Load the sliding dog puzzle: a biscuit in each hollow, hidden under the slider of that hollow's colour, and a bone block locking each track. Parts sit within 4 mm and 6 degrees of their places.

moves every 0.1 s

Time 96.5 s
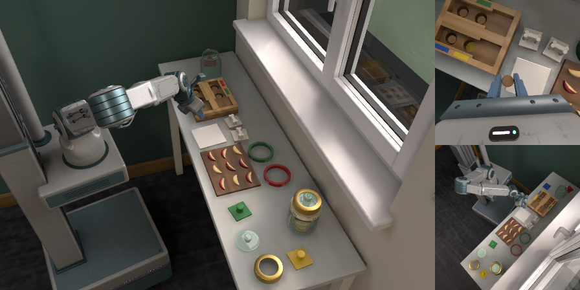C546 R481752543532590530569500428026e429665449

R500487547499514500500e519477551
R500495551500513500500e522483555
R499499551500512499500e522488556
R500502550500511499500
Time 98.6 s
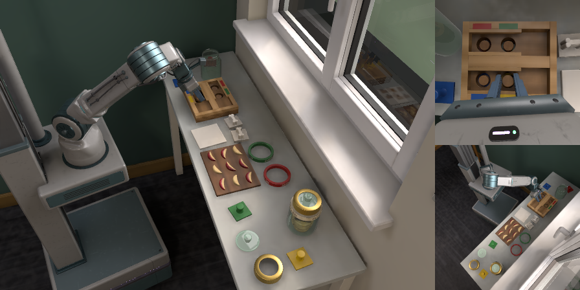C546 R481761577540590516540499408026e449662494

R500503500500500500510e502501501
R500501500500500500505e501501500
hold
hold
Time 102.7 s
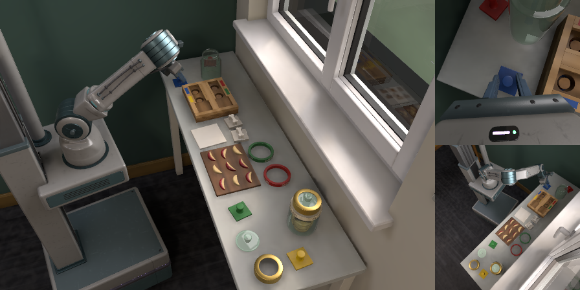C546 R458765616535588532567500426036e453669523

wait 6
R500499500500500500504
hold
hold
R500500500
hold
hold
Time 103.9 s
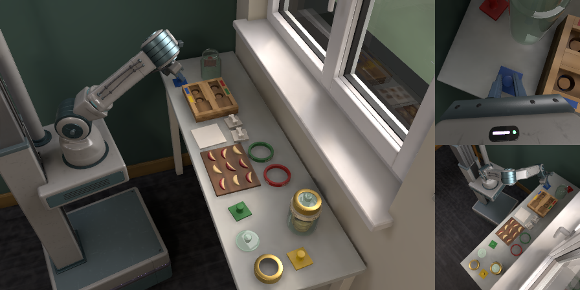C546 R458765616535588531567500426022e453669523

R500496500
R500490500
R501480498
R502472495500500499500
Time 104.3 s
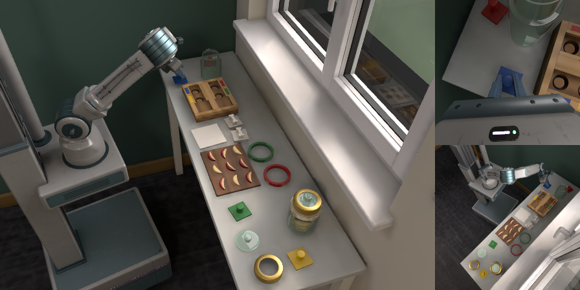C546 R458759616535588532567500426022e452667522

R506465487e490482477
R512465478500499498500e490481467
R518473467e490483459
R521483459500499499500e490486455
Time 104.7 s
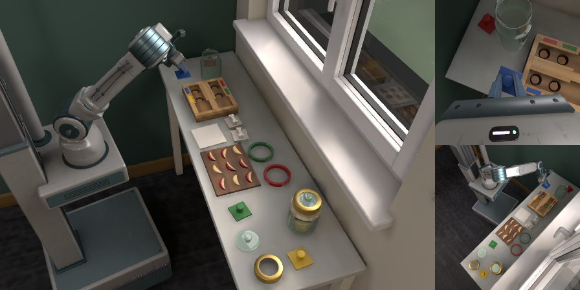C546 R463747606536587532568499426022e447659510

R523492454500500499500e492491453
R525497452500500499500e492494453
R525500452500499498500e491497454
R524500453e490499455
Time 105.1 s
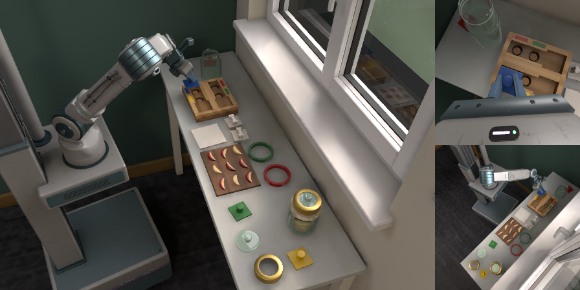C546 R473746586538586533568497427022e444657491

R524501453501500499500e489501457
R523502455e489503459
R521506459500500499500e491506465
R518508466e494507473
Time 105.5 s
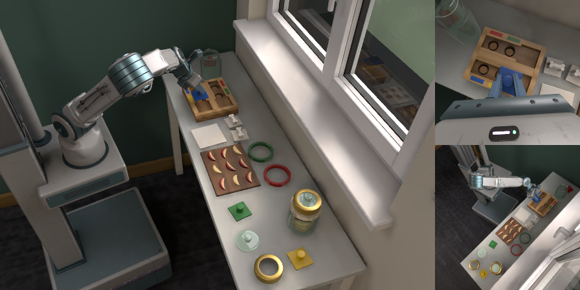C546 R481747570539586534568498427022e440658474

R512511477500499499500
R507512486
R503510494500500499500
R501506498
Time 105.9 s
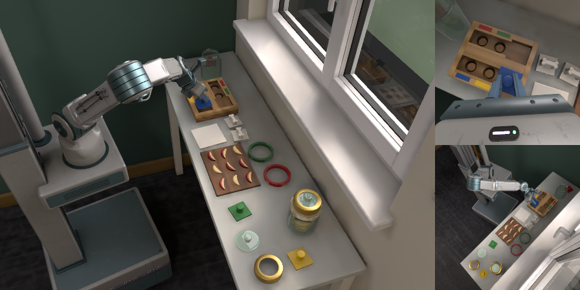C546 R485751563540585534569497428022e439660469

R500503500
R500502500
hold
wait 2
R501501500
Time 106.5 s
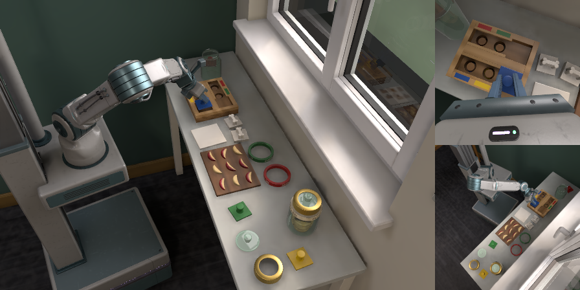C546 R485752563540585534569497427022e440660469

R501503500
R501505500501499499500
R500506500
R500506500
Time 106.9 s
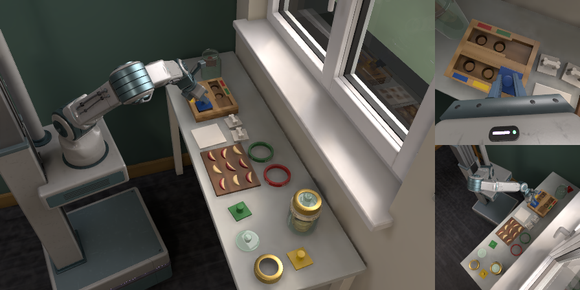C546 R485754563540585535569497428022e441661469

R499505500
R499504500499500501500
R499504499499501502500
R500505500499501503500
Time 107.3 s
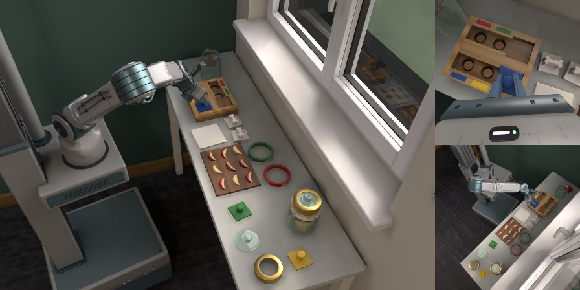C546 R485756563539585534569497428022e442662470

R501505500499500504500
R501505501499499505500
R501505501499500504500
R500504500499500502500
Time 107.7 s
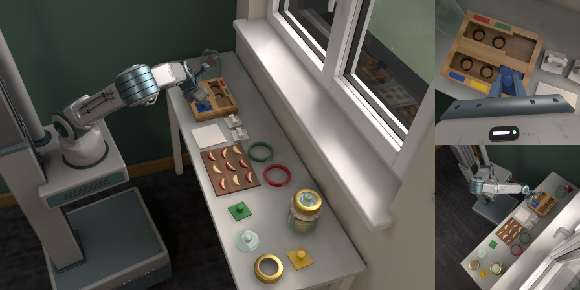C546 R485758563535588533569500428022e444664470

hold
R500501499
hold
hold
R500501503
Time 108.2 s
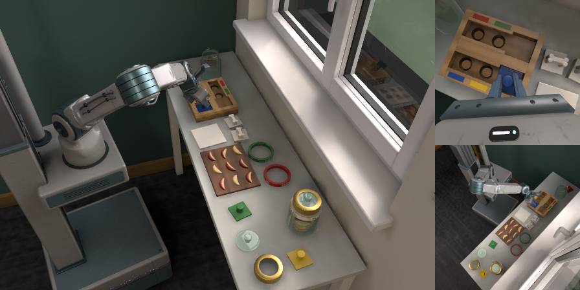C546 R485758563534588533569500428022e444664470

R498501508
R495501516
R492501522e509502517
R491501528e511503522
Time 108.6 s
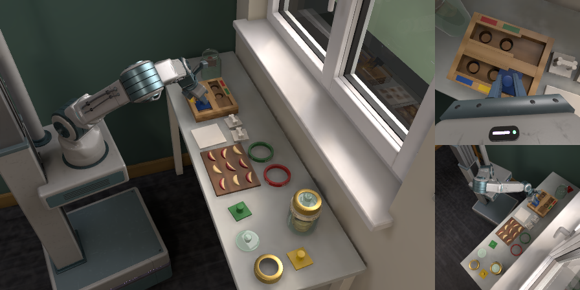C546 R484758569534588532569500428022e446664475

R489501531e512502526
R488501534e511501530
R489501534e510502530
R490501531e509503528
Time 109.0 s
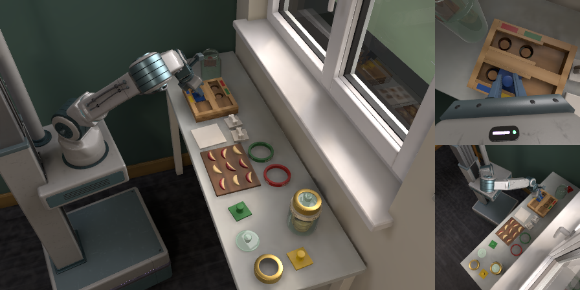C546 R479758583534588532569500428022e450665486

R490501527e507503524
R492501521
R495501516
R498501509
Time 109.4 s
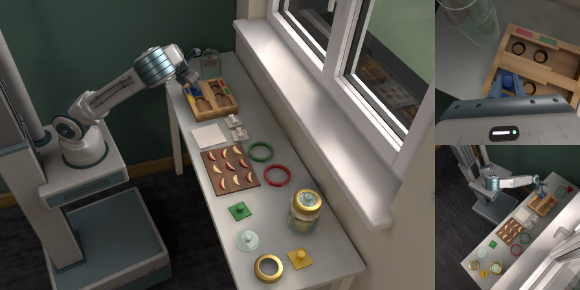C546 R476758591534588532569500428022e452666494

R499501505
hold
R500501501500500500510
hold
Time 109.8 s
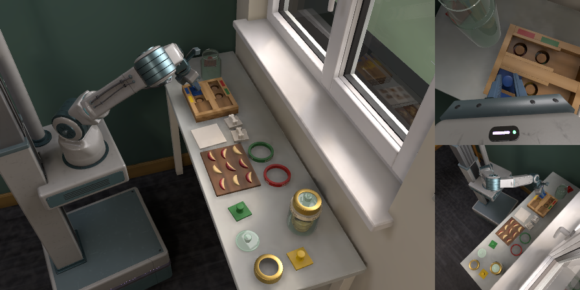C546 R476759592534588532569500428033e453666495

hold
hold
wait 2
R499495499
R498489498
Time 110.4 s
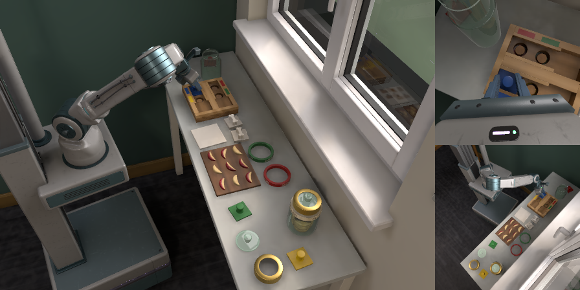C546 R476758592534588532569500428032e453666495

R498479495500502500500
R499472491500504500500e486485488
R503469479501506499500e481483478
R509471466501507499503e477483468
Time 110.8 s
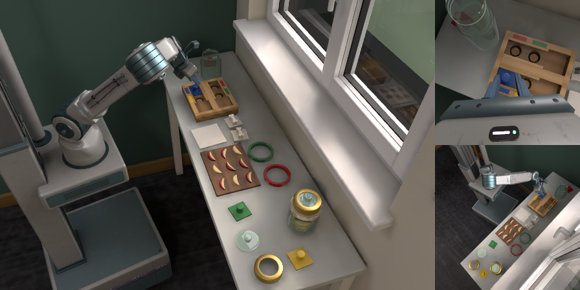C546 R475750589535588531567500425032e447660490

R514480455500507499500e476486462
R517489450500506499500e478492460
R520496446500506499500e480497459
R520499445500507499500e480500460
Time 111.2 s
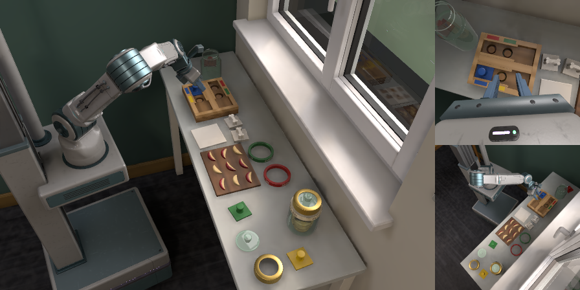C546 R482742568540587528558499419035e437656474

R521500446500507499500
R520500446500507499500
R521500445500507499500
R520500445500506499500e480507466
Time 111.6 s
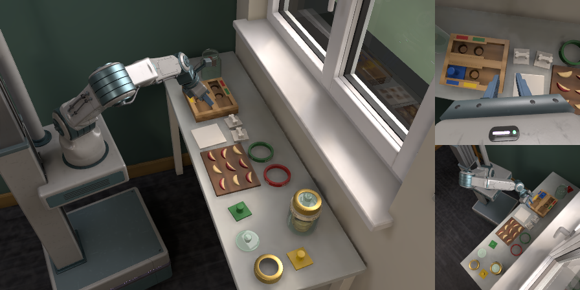C546 R491742546544587524550499413035e429657459

R521500446500506499500e481510467
R521500445500507499500e480510470
R520500446500507499500e480510473
R520500446500507499500
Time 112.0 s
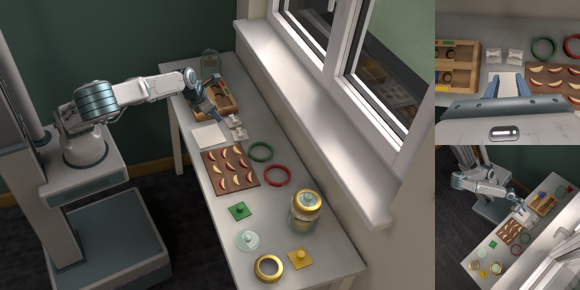C546 R499742523547586520542499409035e420661446

R520500446500507499500
R521500446500507499500
R520500445501507499500e485514478
R521499445501507499500e487516479
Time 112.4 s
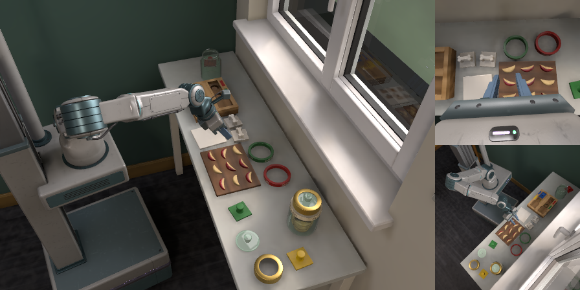C546 R507742501550585516533499406035e414666437

R520499445500506499500e489516481
R520500446500506499500e491514485
R520500446500507499500e492514486
R521500445500507499500e494515487
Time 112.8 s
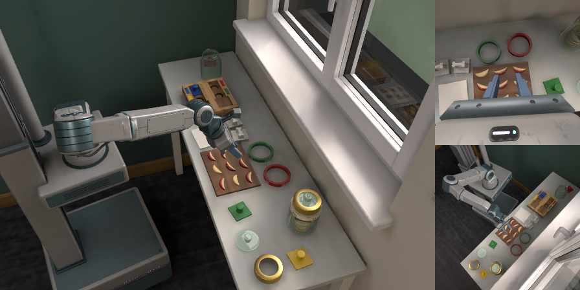C546 R514742481552585513526499403035e410672430

R521499446500507498500e496516488
R520499445500507498500e498516489
R520500446500507499500e500516490
R520500445500507499500e503516492
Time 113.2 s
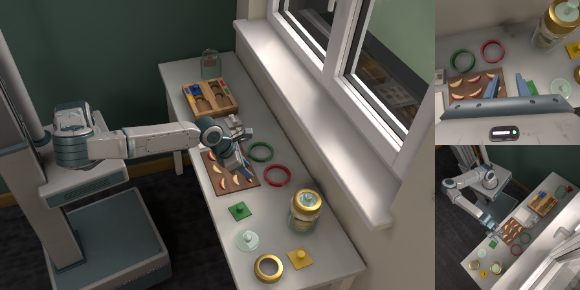C546 R522742459554584508516499401035e409679425

R520500446500507499500e505517493
R520499446500507499500
R521499446500507499500
R521500445500506498500
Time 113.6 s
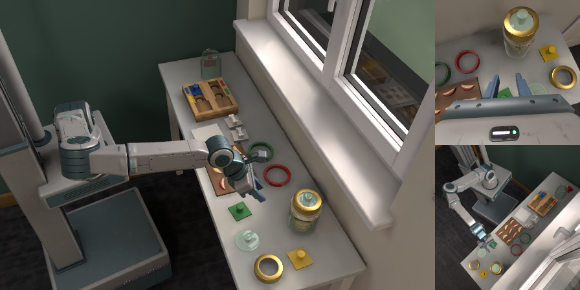C546 R531742433556583503505500400035e412686423

R520500445500506498500
R521501446500507499500
R524506450500507499500
R526512454500507499500
